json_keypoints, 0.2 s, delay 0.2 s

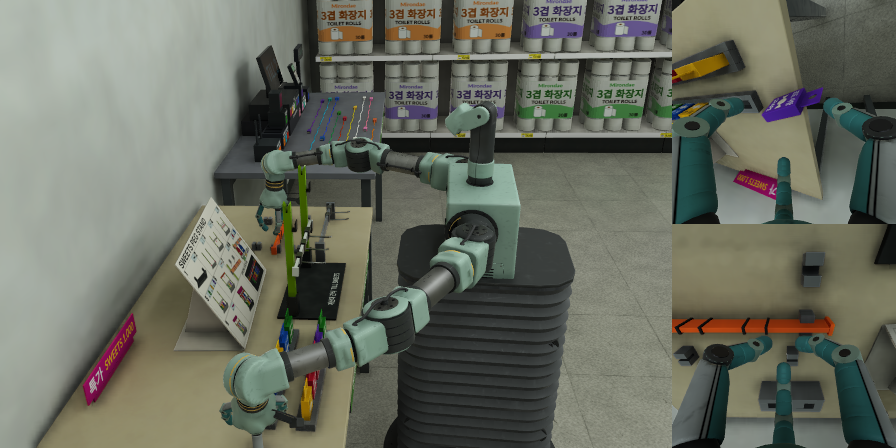R 682 -345 75, 11 0 -99, 45 89 5, 32, tips 0 -24 147, 20 12 147, -21 12 146. L 474 607 92, 14 -40 -90, -30 85 -43, 100, tips 0 58 147, 50 -29 147, -50 -29 146. Base. Camera 118 1583 1052, 16 -89 -44, -99 -16 -3
{"right": {"points": [669.4, -344.9, 194.4, 670.6, -368.1, 73.8, 693.6, -322.0, 76.2], "thumb": [0.0, -24.1, 146.9], "index": [20.5, 11.7, 146.6], "middle": [-20.7, 11.5, 146.4]}, "left": {"points": [457.1, 655.5, 200.5, 456.5, 658.5, 66.3, 492.3, 556.0, 117.6], "thumb": [0.0, 57.7, 146.6], "index": [50.4, -29.2, 147.1], "middle": [-50.2, -29.1, 146.4]}, "base": [0.0, 0.0, 0.000]}

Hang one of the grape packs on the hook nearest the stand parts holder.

{"right": {"points": [669.5, -344.7, 194.4, 670.5, -368.1, 73.9, 693.8, -321.5, 76.3], "thumb": [0.0, -24.4, 147.0], "index": [20.7, 11.9, 146.7], "middle": [-21.0, 11.6, 146.5]}, "left": {"points": [457.9, 654.8, 182.3, 456.8, 658.5, 48.1, 492.9, 555.4, 99.1], "thumb": [0.0, 57.5, 146.7], "index": [50.6, -29.2, 147.1], "middle": [-51.2, -29.4, 146.6]}}
